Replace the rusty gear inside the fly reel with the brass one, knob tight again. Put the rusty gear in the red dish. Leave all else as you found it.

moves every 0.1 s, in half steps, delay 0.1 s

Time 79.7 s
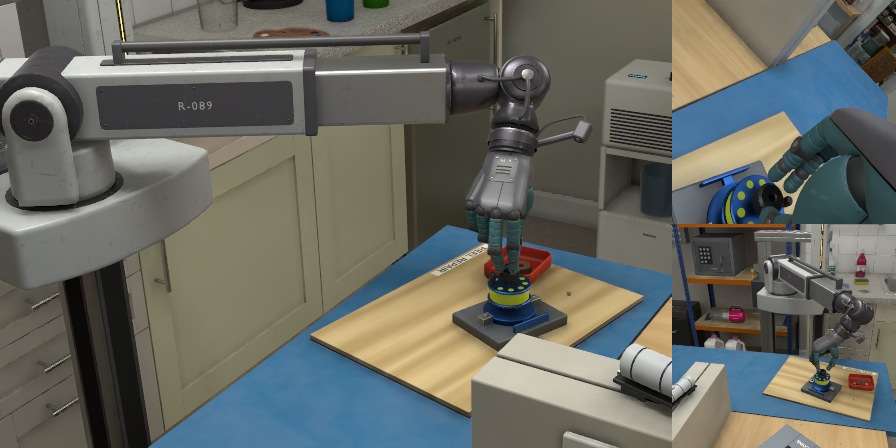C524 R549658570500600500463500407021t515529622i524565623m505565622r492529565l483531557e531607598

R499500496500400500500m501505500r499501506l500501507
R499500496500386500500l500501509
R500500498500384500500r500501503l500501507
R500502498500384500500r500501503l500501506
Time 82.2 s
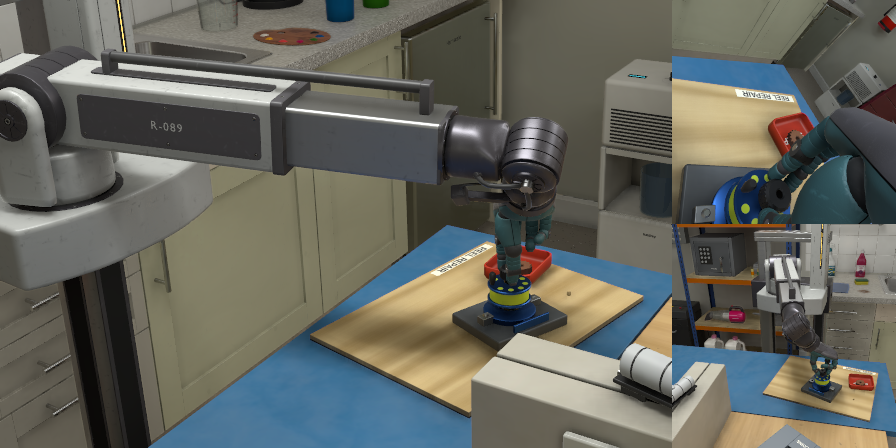C524 R549662570500600500505500600021t515528622i524564623m506565623r492532578l482532570e528610551

R501500496500546500500t501508498i499495499m500497499r500499496l502499496
R500500498500576500500t501509497i499493498r500499496l502500496
R499500496500600500500t501511497m500496499r500499496l501499496
R499500496500612498500t501513496i499492498r500499496l501499496
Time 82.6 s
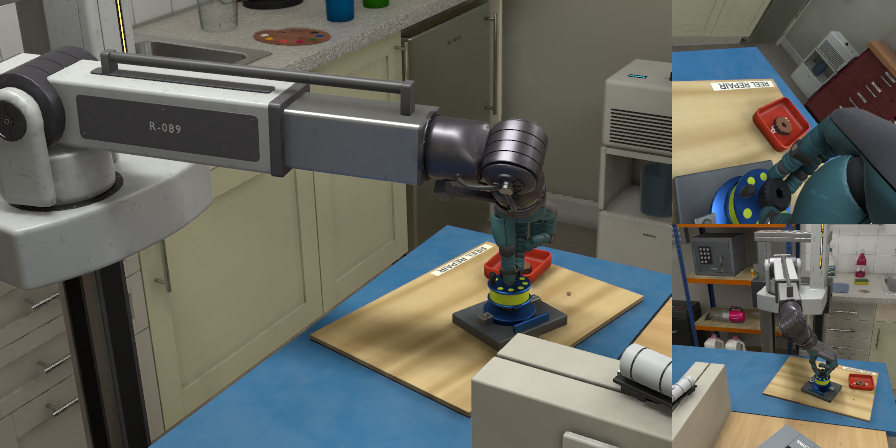C524 R549662570499600500535500594019t515530622i524564623m506563622r492530574l483531565e520610552

R499498496500618498500t502514495i498491498m499495498r500499496l500499496
R499498496498618499500t503516495i498489498m499494498r500499496
R500500498498616499500t503517494r500499496l500500498
R500498498497616497500i498488497r500499496l500501498
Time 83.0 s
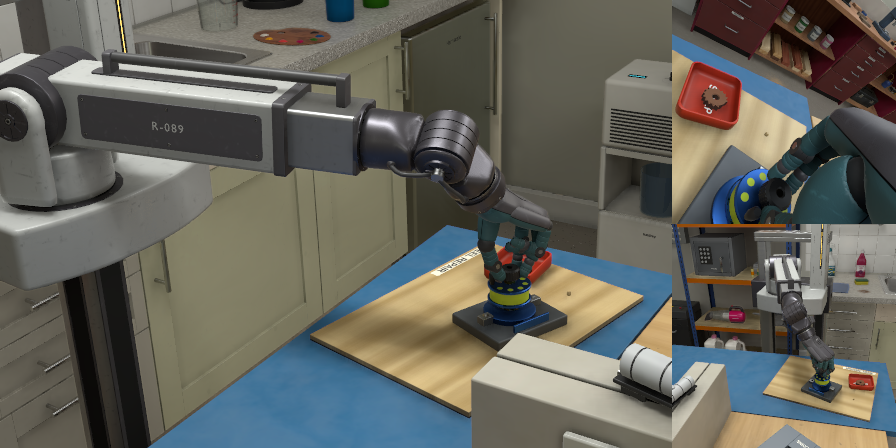C524 R549662570498600501592501539017t515531621i524564623m506562622r492529569l483530560e502610563

R499498496497612497500t502515495i498490498m500496498r500500496
R499498496498614499500t502513496i498491498m500497498
R501498498498614499500t502511496i499492498r500500497
R501498498498616499500t502510497m500498499r500500497l501500500
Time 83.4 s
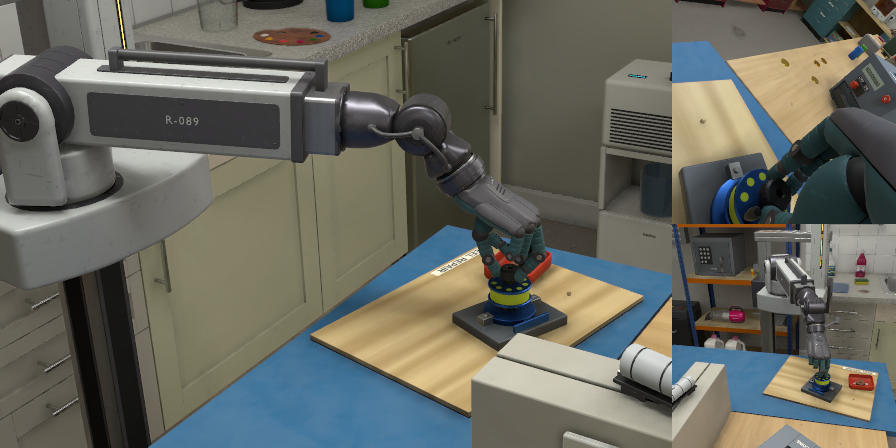C524 R549662570499600501591501459017t515531621i524564623m506562622r492529565l483531557e498610581

R499498496498618499500
R499496496498618500500
R501496498499618502500t503511497
R501498498499616502500
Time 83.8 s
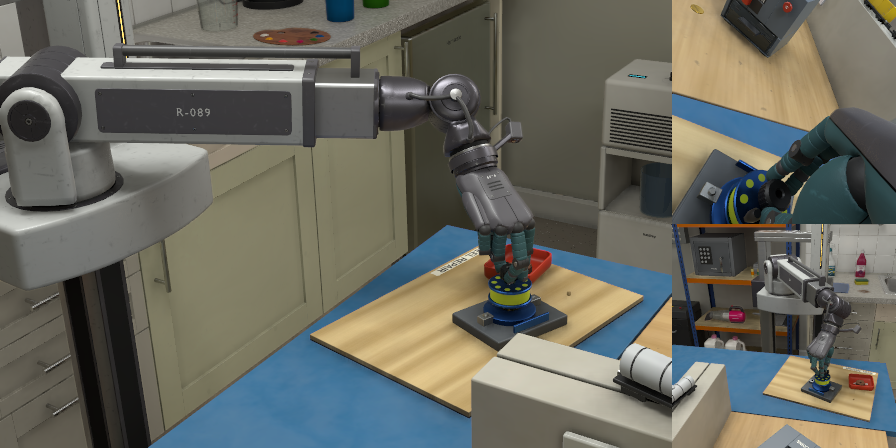C524 R549662570501600501532501405018t514530622i525563623m506562621r492528564l483531556e511610595

R500498498499616502500
R500496498500606502500t504510497i498495499m501499500
R501496498500588502500m501500500
R501496498500558502500t502504499i499498500r500500499
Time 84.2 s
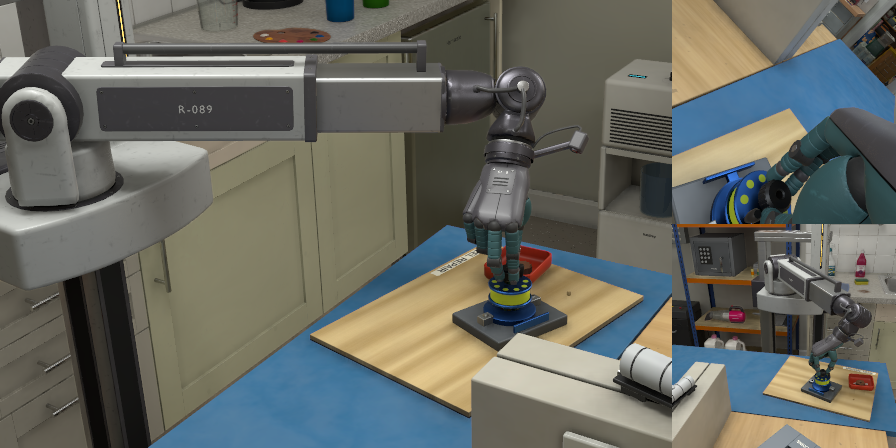C524 R549662570502600500454501411018t514529622i524562623m506562622r492528564l483531556e532610597

R501494498501526504500t500499500i501500500m499500500r500500501
R500486498i501500500r499500500
R500474498i501500500m499500500r500500499
R500476498500474500500t500499500i500501500m500501500r500500499
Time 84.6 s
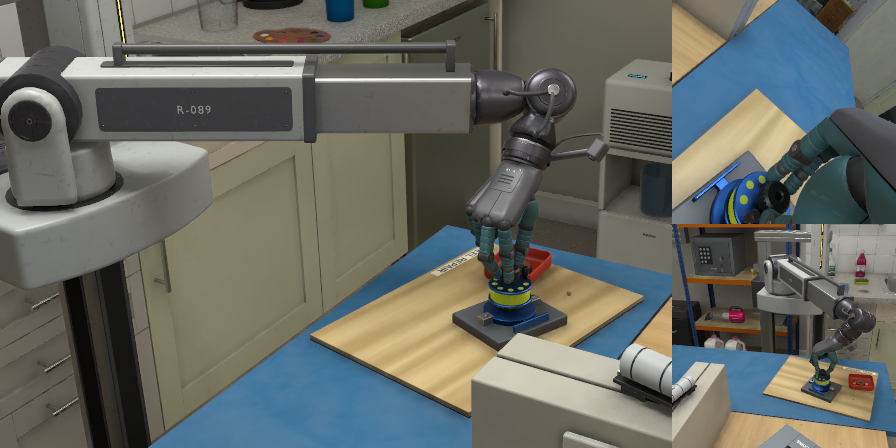C524 R549661570500600500433500426020t513528622i525563623m506563622r492528565l483531557e539609594

R500488498500434500500t500498500i500504500m500503500r500500502l500500502
R500498498500404502500t501495500i499508500m501508500r499500503l499500505
R499500496500388502500m501507501r499502507l499501510
R499500496500384500500r499501506l500500506
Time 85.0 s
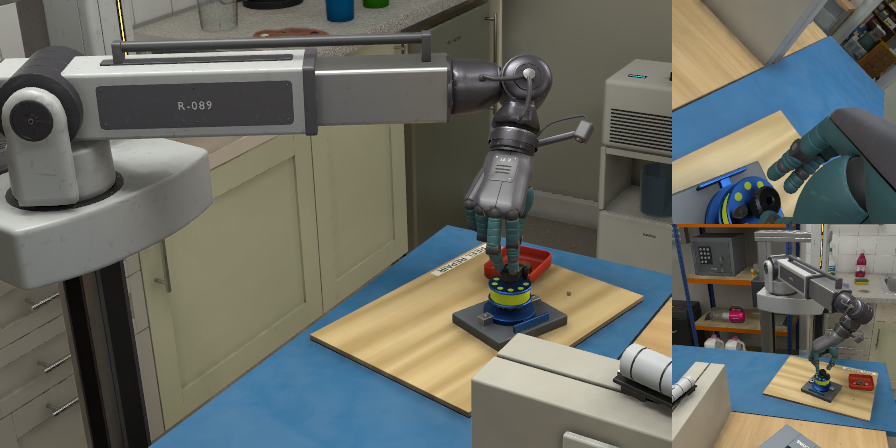C524 R549658570500600500466500406026t513526622i525567623m506566622r492528567l483531558e529607597

R499500496500384498500t501499500m500502501
R500500498500382498500m500501500r500501503l500500505
R500500498500382500500r500501503
R500500498500382500500r500501503
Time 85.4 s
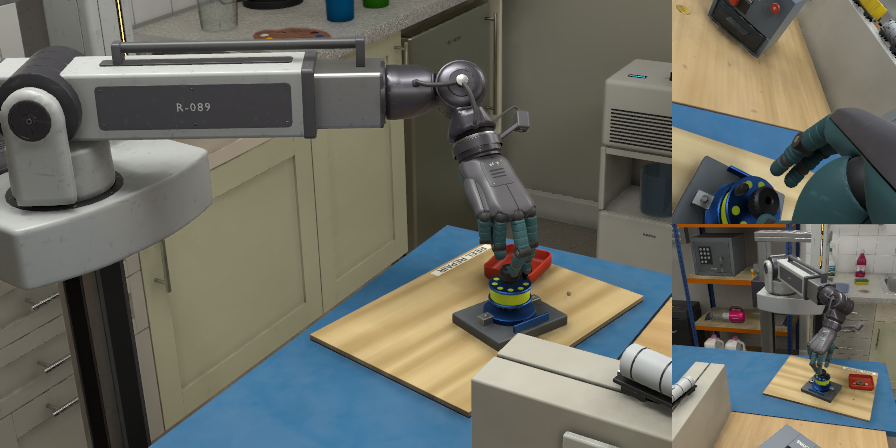C524 R549658570499600501546501411033t515523622i524571623m506571623r492530573l482531565e508607594

R501502498500382498500r500501503l500501502
R501502496501384498500l500501502
R501500496502386500500
R501498496502388500500l500501502
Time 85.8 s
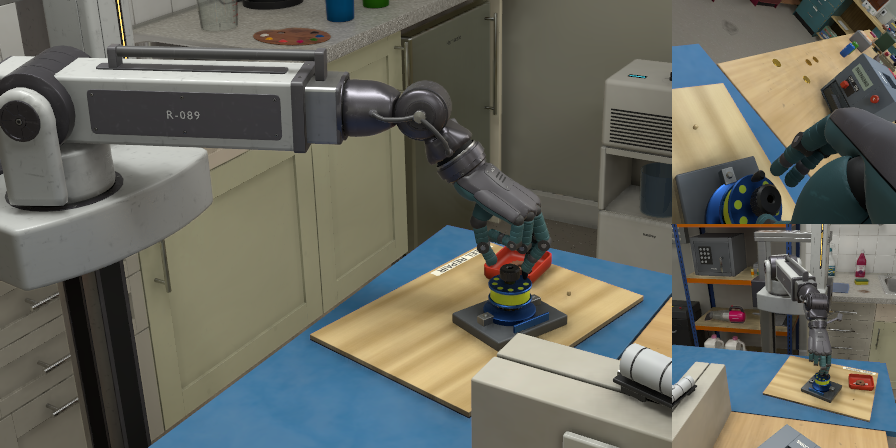C524 R549658570499600500597501475033t515523622i524571623m506571623r492531578l482531569e497607579

R501500498502384500500
R501500498504382499500
R501500498504382501500
R501498498502382501500
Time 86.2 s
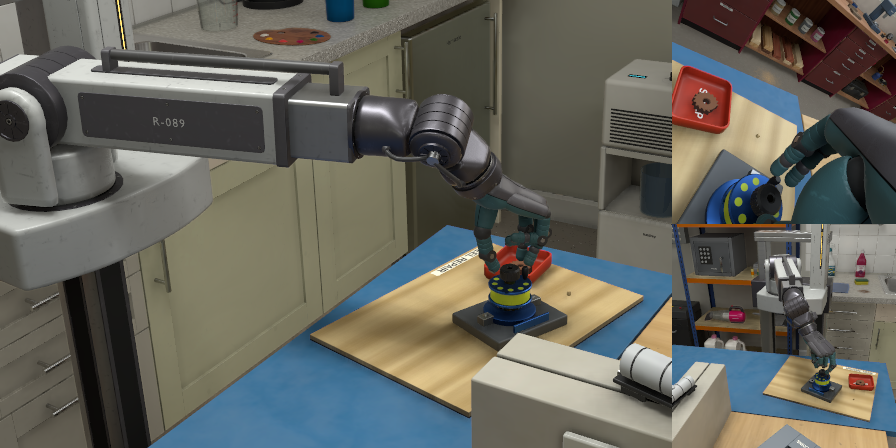C524 R549658570499600499585501552033t515523622i524571623m506571623r492531578l481532571e504607561

R501500498502382501500
R501500498502384501500
R500498498503388503500
R499504496503408503500t500504500i500496500m500497500
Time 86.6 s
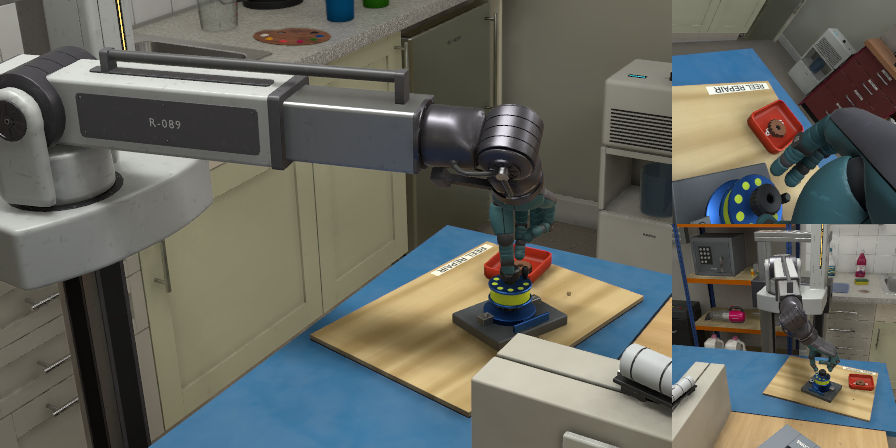C524 R549658570501600499518501598033t515523622i524571623m506571623r492531578l481532571e524607552

R499516496503434503500t500505500i500495500m500495500
R499522496500462502500t500505500i500495500
R499518496500482502500t500504500i500495500m500495500
R500510498t500504500m500496500
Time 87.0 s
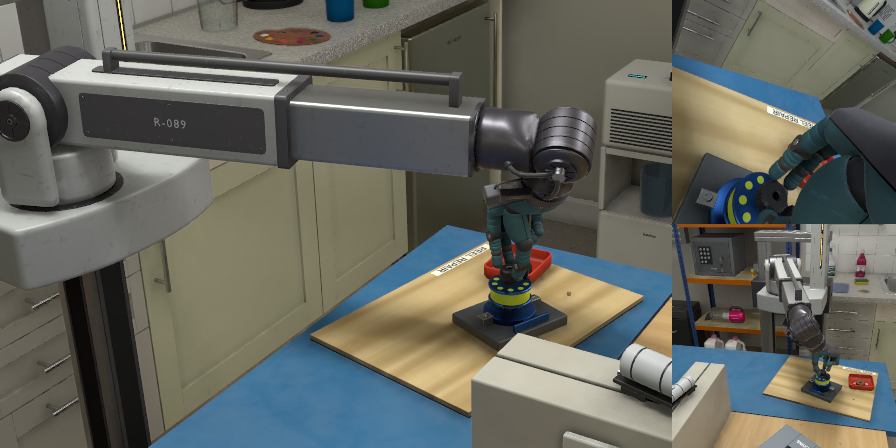C524 R549661570500600500469500595025t515527622i524567623m506567623r492531578l481532571e537609553

Rt500501500i500499500m500499500l501500500
Rt501506498i499497499m500497499r500499498l501500498
Rt501513495i499493498m500494497r500499496l502499496
Rt502517494i498491498m500492497
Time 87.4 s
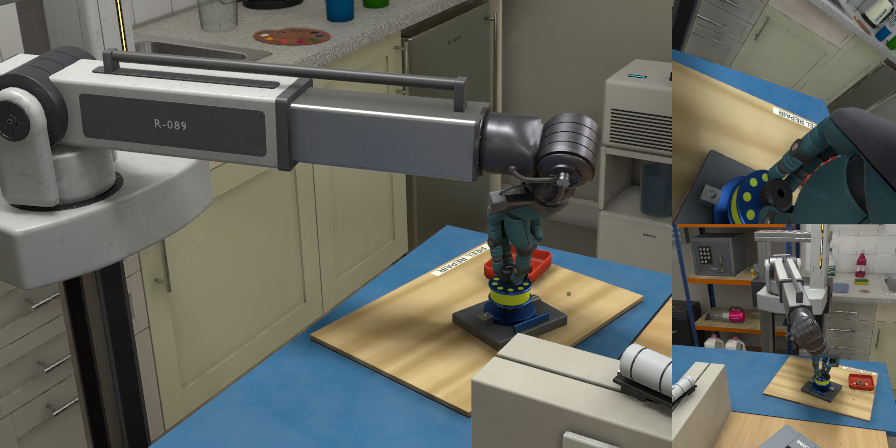C524 R549662570500600500467500594019t515530622i524564623m506565623r492531577l482532569e538610553

R500500498500526500500t501512495i499493498m500494497r500499496l502499496
R500500498500568498500t501510497i499494499m500494498r500499496l501499496
R500500498500600498500r500499496l501499496
R500498498500614498500t500512497r500499496l501499496
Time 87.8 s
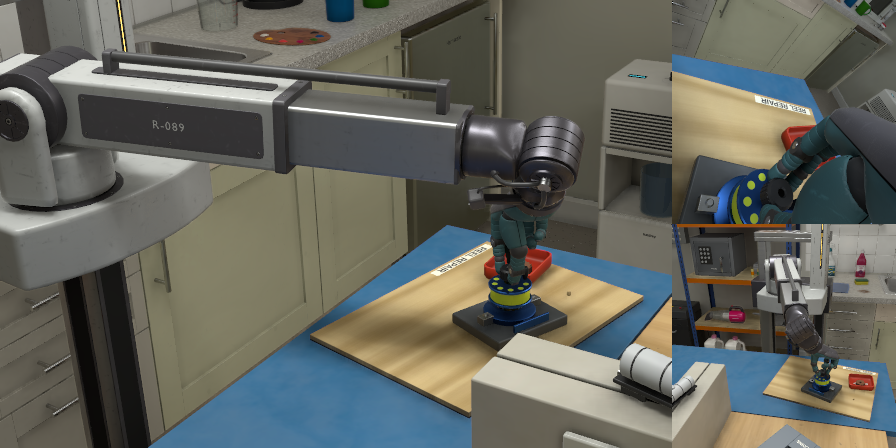C524 R549662570500600500497500600018t516531621i524563623m507564622r492530573l483531564e533610552

R500500498500618498500t501514496i499493499m499493498r500499496l501500496
R500500498500618498500t501516494i499492498m499492497r500499496
R500500498500618498500t502517494r500499496l500500498
R500500498499616496500t502515494r500499496l500500498
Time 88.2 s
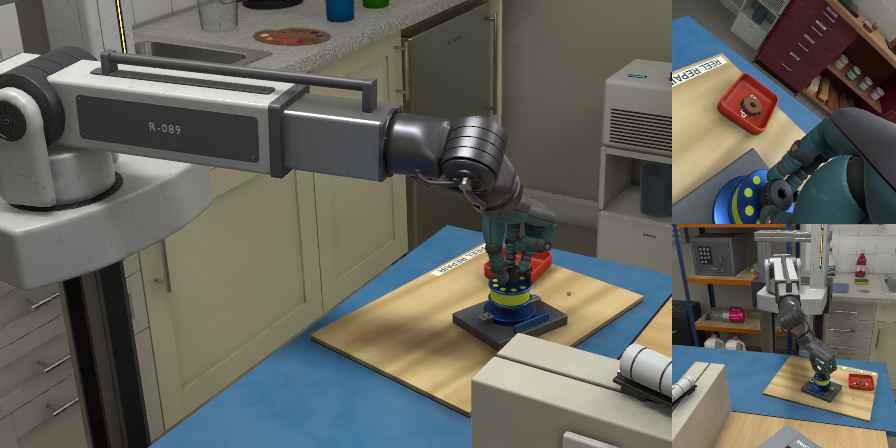C524 R549662570499600500572501570017t515531621i524562623m506564622r492529569l484530559e511610556

R500500498499616496500r500500496
R500498498500612498500
R500498498498612499500t502516494i498492498l500501499
R500498498498612499500
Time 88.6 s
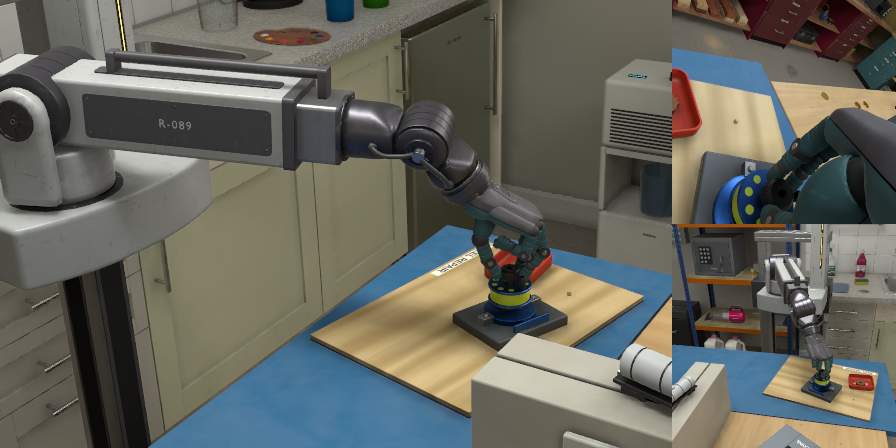C524 R549662570499600501600501495017t515531621i524563623m506564622r492528566l483530557e498610571

R500498498498612499500r500501497
R501498498498614499500
R501496498498616499500
R501496498498618499500
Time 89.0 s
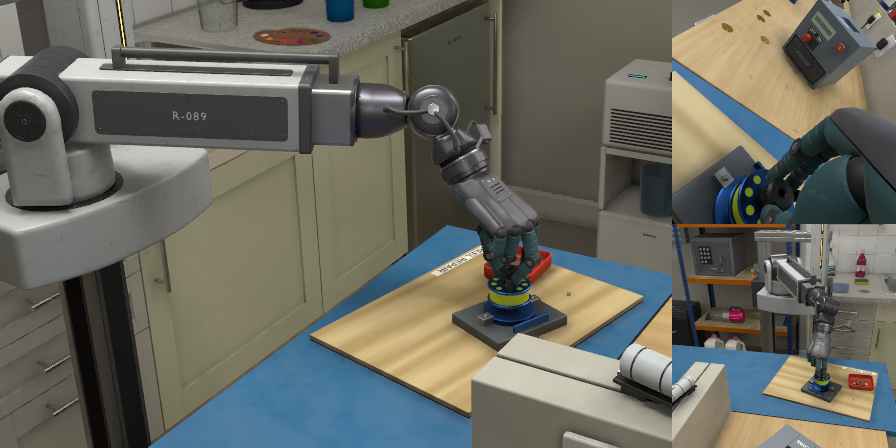C524 R549663570500600502566501425017t515531621i524563623m506564622r492529564l483531556e501610588

R501496498498618500500
R501496498499618502500
R501496498499618502500
R501496498499616502500
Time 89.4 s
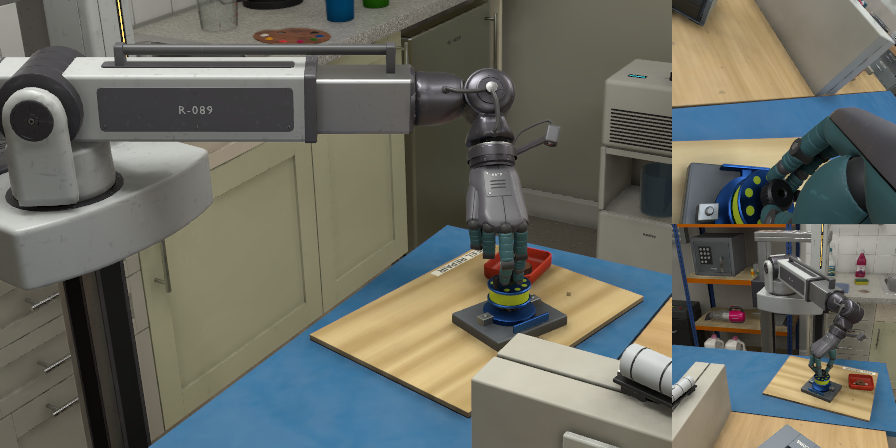C524 R549663570501600501488501401017t515531621i524563623m506564622r492529564l483531556e520610598

R501496498500598502500t502510497i499495499m500495498r500500499
R501494498500556502500t500502500i500499500m500499500r500500499
R500486498t500499500i500501500m500501500r499500500
R500474498r499500500
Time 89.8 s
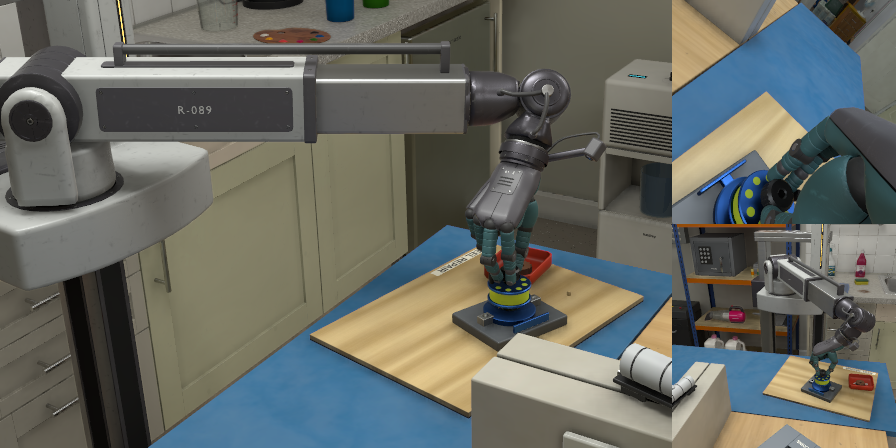C524 R549662570501600500437500422019t514530622i524564623m506565623r493529564l483531556e537610595

R500472498500490502500t500499500i500501500m500501500r500500499
R500484498500468502500t500498500i500502500m500502500r500500501l500500502
R500496498500442502500t500494500i500507500m500506500r500501507l500500506
R500500498500412500500m500505500r499501506l500500510
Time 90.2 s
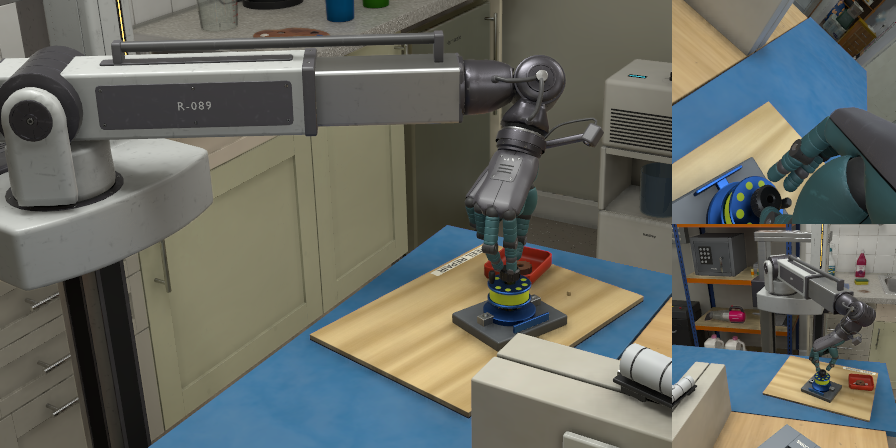C524 R549658570500600500450500414022t514529621i524565623m506567623r492529565l483531557e536607596

R499500496500392500500t501496500l500500506
R497498497500384500500r500500506l500500506
R500500498500384500500r500500505l500500505
R500500498500382500500r500500505
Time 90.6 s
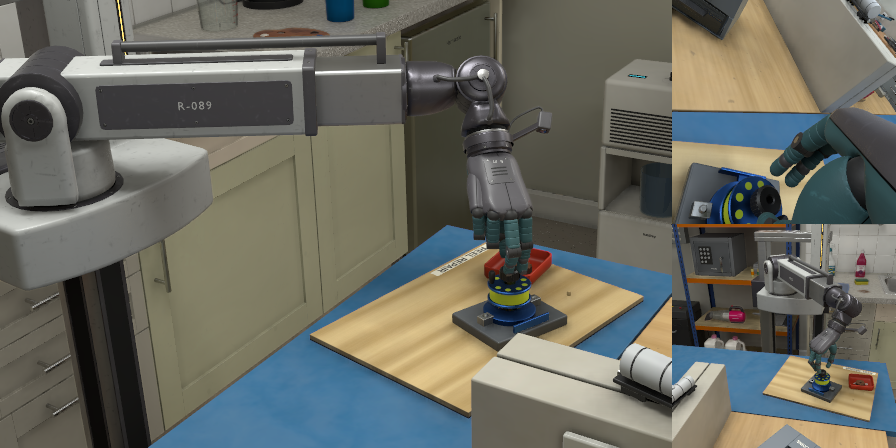C524 R549658570499600501522501402032t515524621i524571623m506571623r492530573l482531565e517607597

R500500498500382498500r499501503l500501502
R497500497501382498500l500501502
R499500496501384498500r500501501
R501500494501388498500l500501502
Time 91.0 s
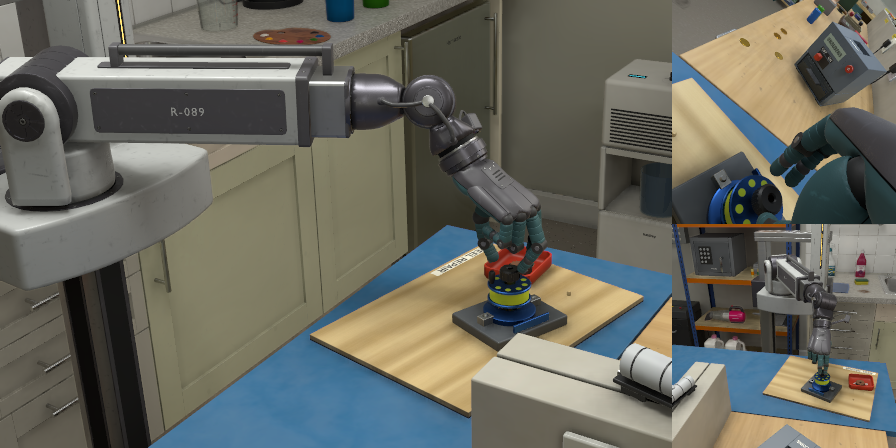C524 R549658570499600500587501451032t515524621i524571623m506571623r491531578l482531569e500607586

R501500496502388500500
R501500496502384500500
R501500496502382500500
R501500496504384499500
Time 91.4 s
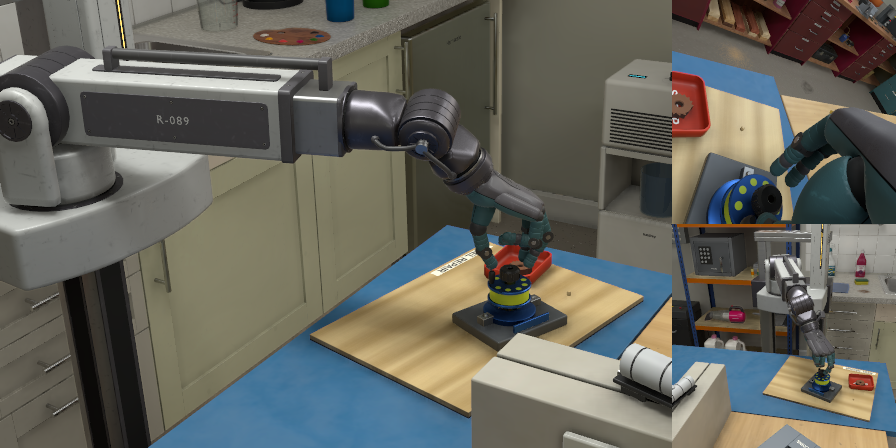C524 R549658570499600499596501529032t515524621i524571623m506571623r492531578l482532570e499607569

R501500498504382501500
R501500498502382501500
R501498496502390501500
R501498496503408503500
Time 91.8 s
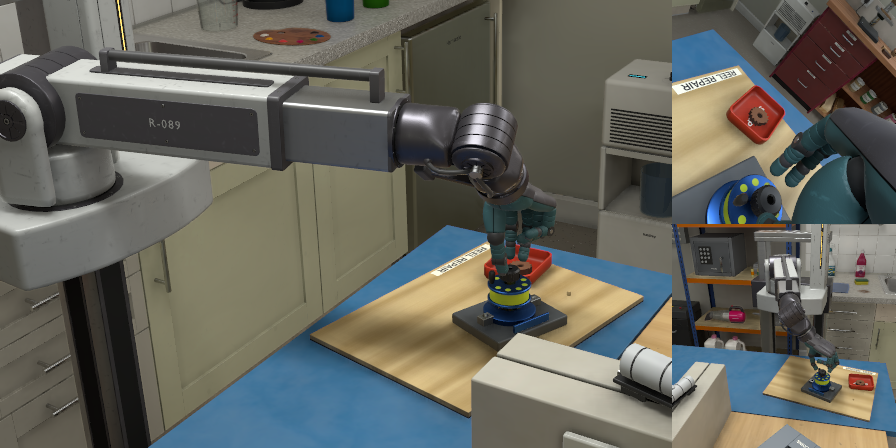C524 R549658570501600498543501590032t515524621i524571623m506571623r492531578l482532570e514607554

R501502496503432503500t500501501i500496500m500498500
R500514498503448503500t500504501i500494500m500495500
R500522498502460501500i500494500
R500520498500480502500t500505500i500495500m500495500
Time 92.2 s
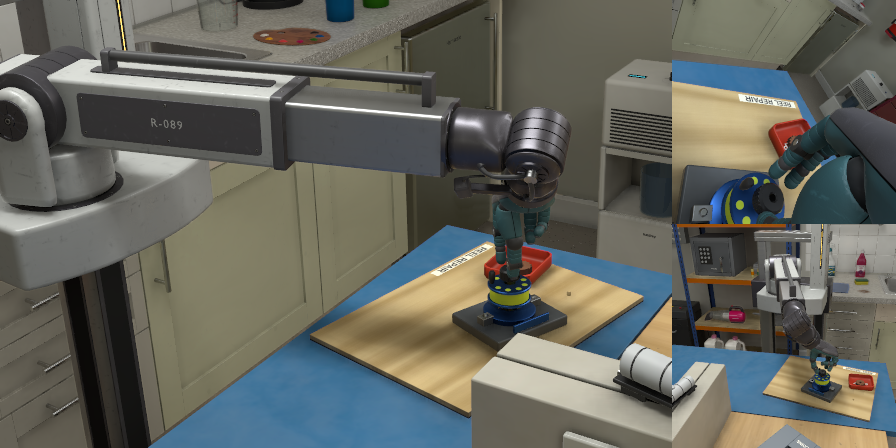C524 R549660570500600500497500600027t515526622i524567623m506568623r492531578l482532570e529608551

R500512498i500498500m500498500
Rt500506498i499496499m500498499r500500499l501500500
R500502498500500500500t501510497i499494499m500496499r500499496l501500497
R500500498t501508498i499495499m500498499l502499496
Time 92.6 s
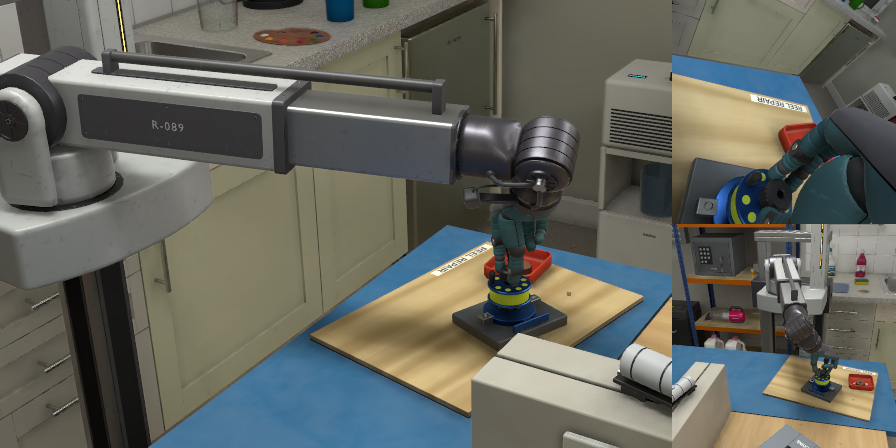C524 R549662570500600500492500600020t515529622i524564623m506565622r492531578l482532570e532610551

Rt501508498i499495499m500497499r500499496
R500500498500510500500t501511497i499494499m500496499r500499496l502499496
R500500498500544500500t501512496i499493498r500499496l501499496
R500500498500580498500r500499496l501499496
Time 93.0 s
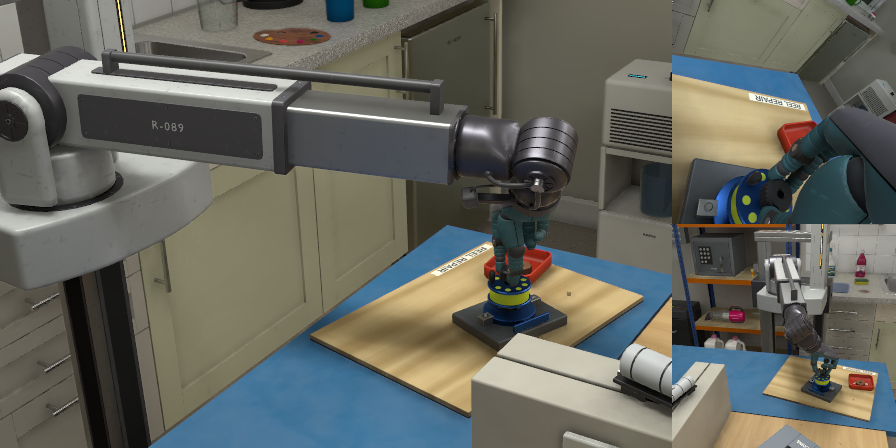C524 R549662570500600500497500600018t515530622i524563623m506564622r492530573l483531565e531610551

R500500498500602498500t501512496i499492498m500496498r500499496l501500496
R499500496501614498500t502514495m500495498r500499496
R501500496501618498500t502517494i498491498m500494498r500499496l501500498
R500500498500618498500t503518494i498490498m500493498r500499496l500500498
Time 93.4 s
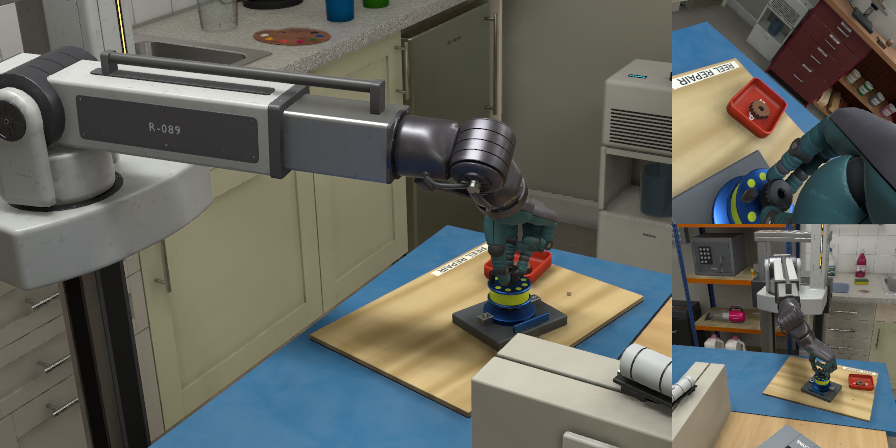C524 R549662570499600500565500576017t515531621i525563623m506563622r492529569l484530560e514610554

R500500498498618499500r500500496
R500500498497618497500t503517494l500501499
R501498496499614496500t503514495i498492498m500494498r500500497l500501499
R501498496500612498500t502510497i498494499m500497499
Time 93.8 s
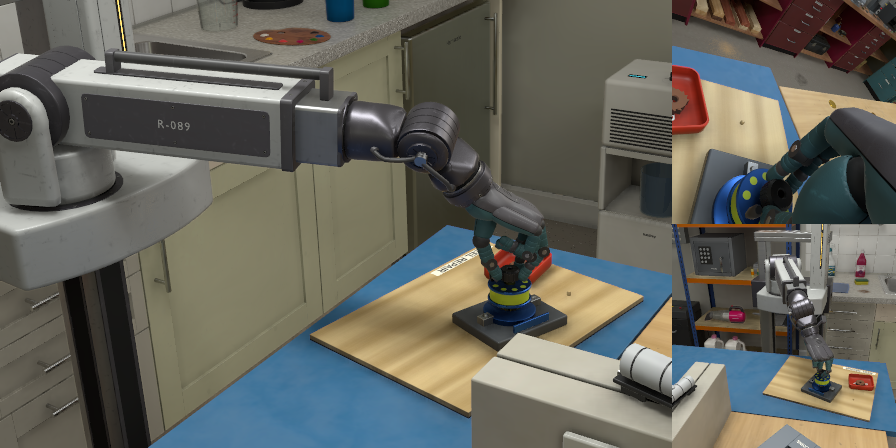C524 R549662570499600500600501503017t515531622i525562623m506563622r492528566l483531557e499610570

R501498498498612499500t502508498i498495499m500498499r500501497
R500498498498610499500t501506498i499496499m500499499r499501499l501500502
R499498496498614499500i499497499r499501500l501500503
R501498496498616500500r499501502l501500504
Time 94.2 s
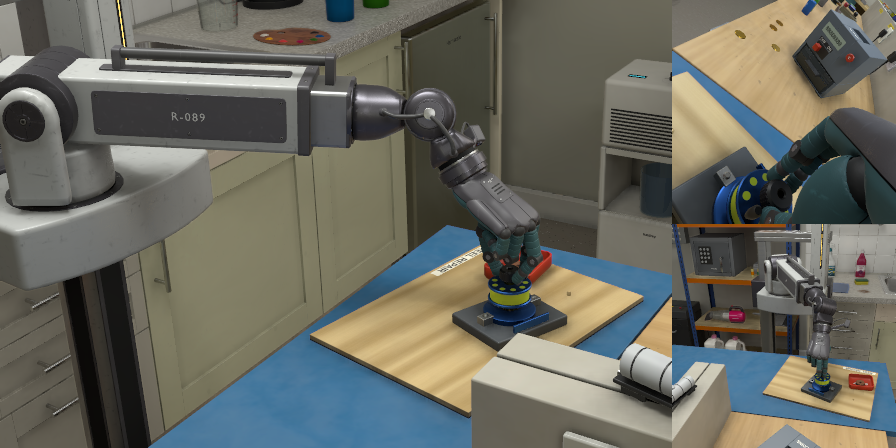C524 R549663570500600501572501431018t515530622i524563623m506564622r492529565l483531557e500610586

R501498496498618500500t502508498i499495499m500497499
R501498496498620500500t503512497i498493499m500496499r500500498l501500501
R499498496498618500500t503513496l500500499
R500496498499616502500r500500496
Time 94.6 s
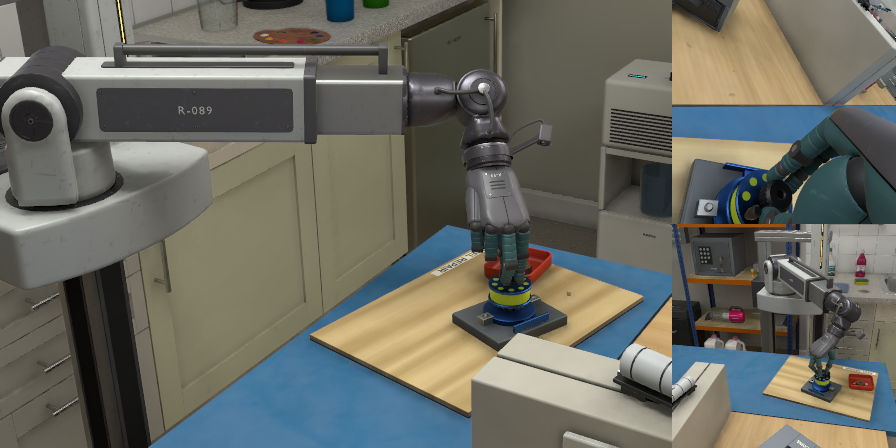C524 R549663570501600501498501400018t515530622i524562623m506563622r492529567l483531559e517610597

R501496498499608502500t502511497l500500499
R501496498500594502500t501508498i499495499m500498499r500500498
R499494496500560502500t501503500i500498500m500499500r500500501
R499492496t501500500i500501500m500500499l500500501
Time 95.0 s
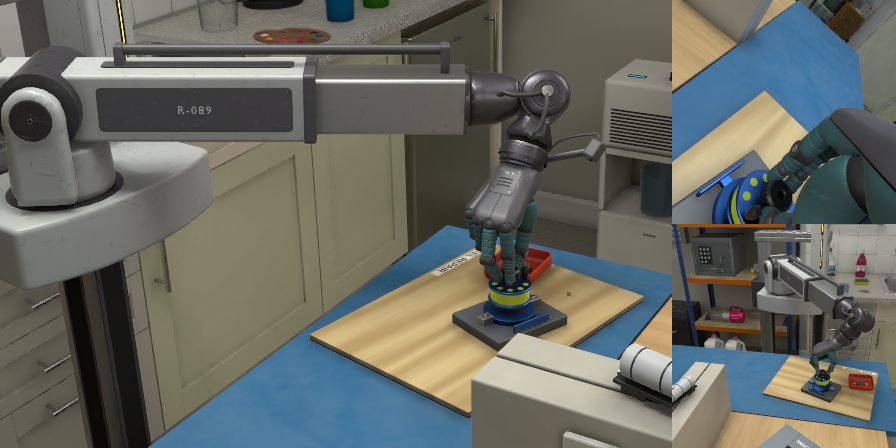C524 R549663570501600500433501426018t514530622i524562623m506563622r492529564l482531557e537610595

R500480498t501499500m500501500
R500470498500496502500i500501500
R500476498500474502500t500499499i500501500m500501500
R501492498500446502500t500496500i500506500m500504500r500500503l500500502
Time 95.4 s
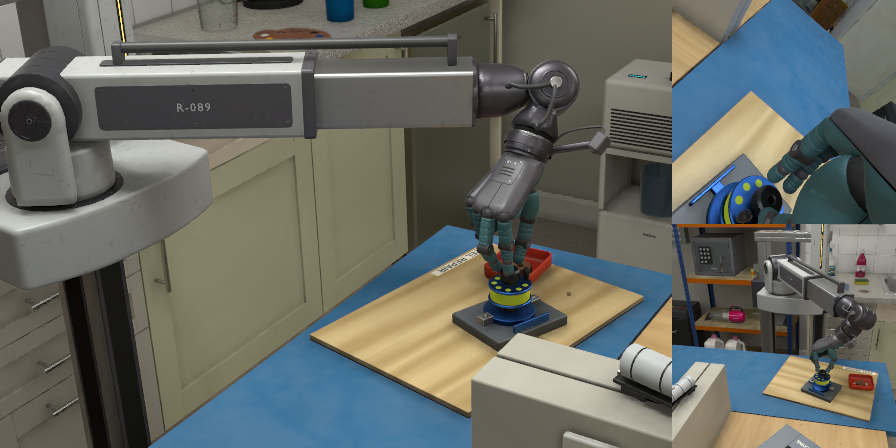C524 R549658570500600500432500427021t515528622i524564623m506564622r492529566l482531558e540608594

R500500498500416500500t500494500i500508500m500507500r499501505l500500508
R500500498500394500500t500496500r499501506l500500505
R497500497500384500500r499502505l500501508
R500500498500384500500r500501503l500501506
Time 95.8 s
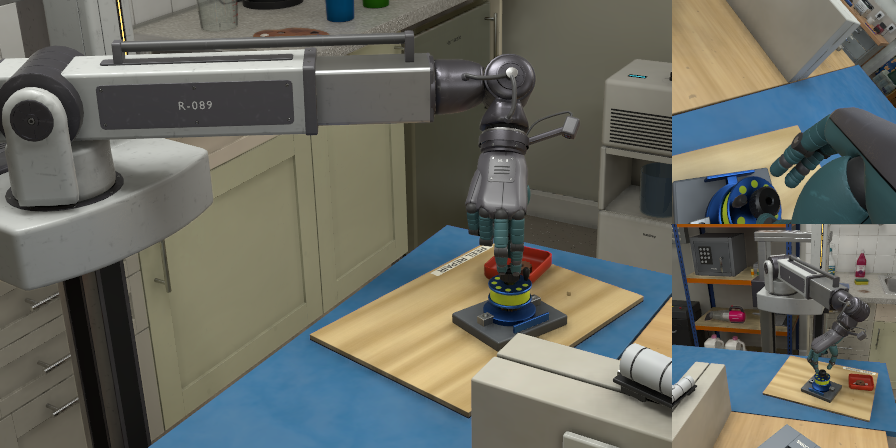C524 R549658570499600500488500401033t515523622i524571623m506571622r491530572l482531564e526607598

R500500498500384500500r500501503l500501506
R500500498500382498500r500500502
R499500496501382498500r500500502
R499500496501384498500r500500502l501501502
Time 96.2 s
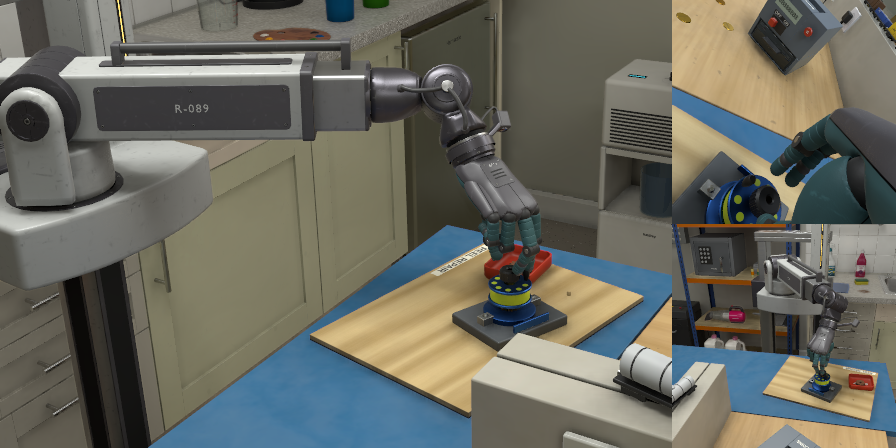C524 R549658570499600500565501424033t515523622i524572623m506571622r491531576l481531569e506607592

R501500496501382498500
R501500496502384500500
R501500496502384500500
R501500498502384500500
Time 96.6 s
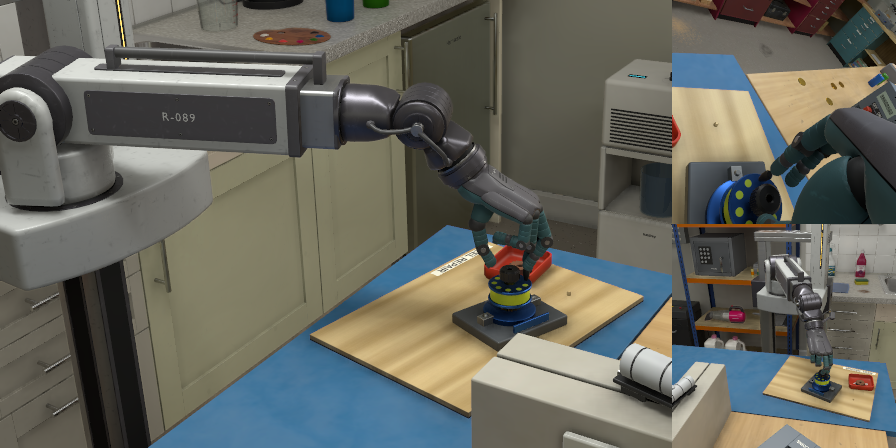C524 R549658570498600499600502497033t515523622i524572623m506571622r491531578l482532571e497606576

R501500498504382499500
R501500498504380499500
R501498496504382501500
R501498496502386501500
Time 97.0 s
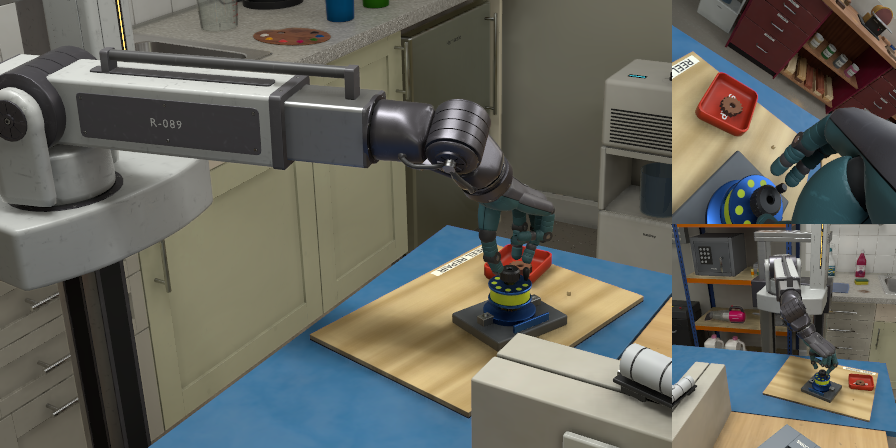C524 R549658570500600499569501572033t515523622i524572623m506571622r491531578l482532571e507607559

R501498496502402501500
R500502498502422501500t500502500i500498500m500499500
R500512498503442503500t500505500i500494500m500496500
R499524496503456503500
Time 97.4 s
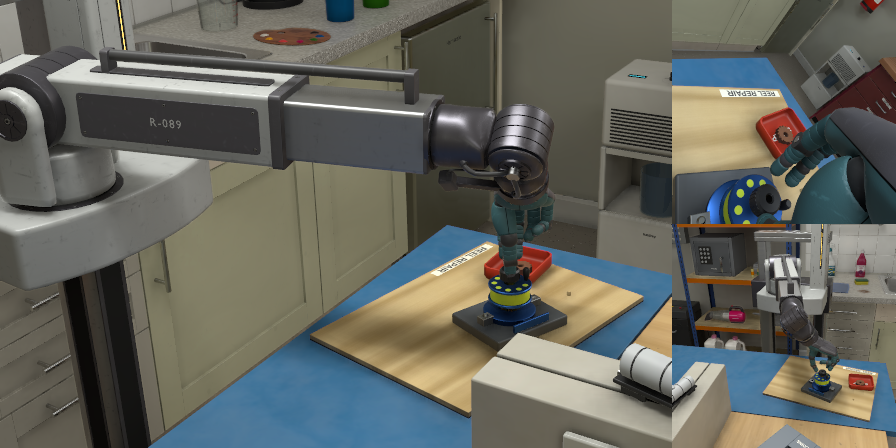C524 R549658570501600499512501599032t515524622i524571623m506571622r491531578l482532571e524607551

R499522496500474502500t500504500i500494500m500496500
R499514496t500504500i500496500m500496500
R500506498t500504500m500496500
Rt500501499m500501500
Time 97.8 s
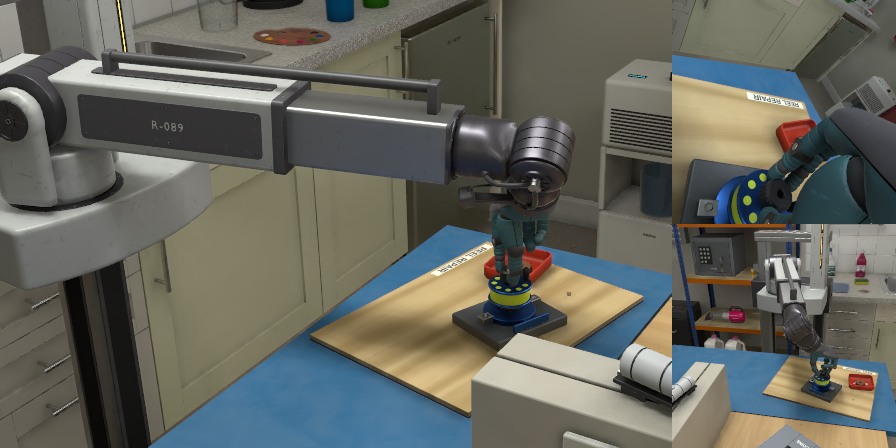C524 R549662570500600500496500600021t515529622i524565623m506566623r491531578l482532571e530610551

Rt501505498i499495499m500499499r500499498l501500498
Rt501510496i499493498m500496498r500499496l501499496
R500500498500504500500t501506498i499495499m500498499l502499496
R500498498500522500500t501506499m500498500r500499496l502499496
R500498498502548500500t501508498i499494499m500498500r500499496l502500496
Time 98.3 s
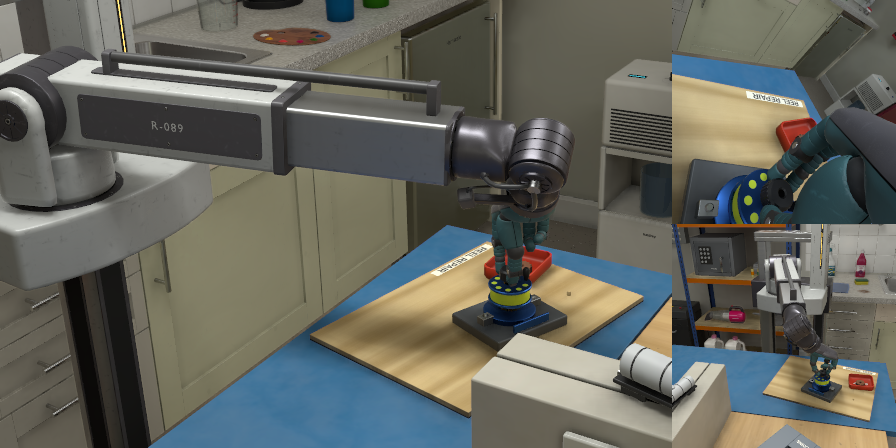C524 R549663570500600500499500600019t515530621i524563623m506565622r492531575l483531567e530611551

R500500498502578500500t501510497m500497499r500499496l501499496
R500500498500600498500t501511497i499493499m500497499r500499496l501499496
R500500498500612498500t501513496i498492498m500496498r500499496l501499496
R500500498500614498500t502515495i498492498m500495498r500499496
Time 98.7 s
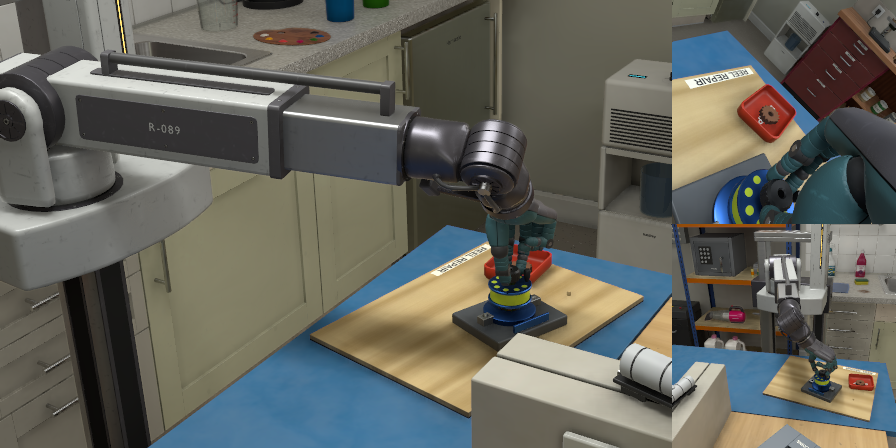C524 R549662570499600500554500584018t515531621i524563623m506564622r492529571l484530561e516611553

R500500498500616498500t502516494i498491498m500494498r500499496
R500498498498616499500m500495498r500499496l500501499
R500498498498614499500r500500496l500501499
R501498498497610497500
